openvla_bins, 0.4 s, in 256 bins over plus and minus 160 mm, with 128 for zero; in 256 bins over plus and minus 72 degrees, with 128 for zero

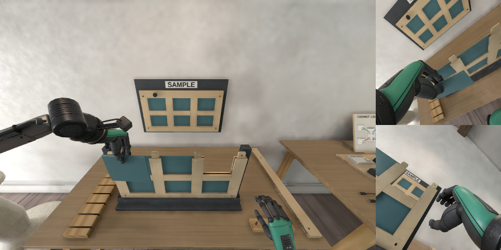R 277 323 496, -12 -23 97, -7 -97 -24, 51, tips 15 13 125, 21 80 125, 4 80 125, -13 80 122, -27 82 109. L -219 113 431, 3 90 44, -2 44 -90, 2, tips 15 -37 125, 24 -53 126, 6 -55 125, -10 -43 56, -22 -42 51. Base. Head 0 28. Camera 1494, 0 -88 -48

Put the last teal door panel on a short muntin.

128 128 128 128 128 128 137 128 128 128 128 128 128 128 128 128 128 128 128 128 128 128 199 100 126 127 127 129 0 129 128 128 128 128 128 128 128 128 128 128 128 128 128 128 128 128 128 128 128
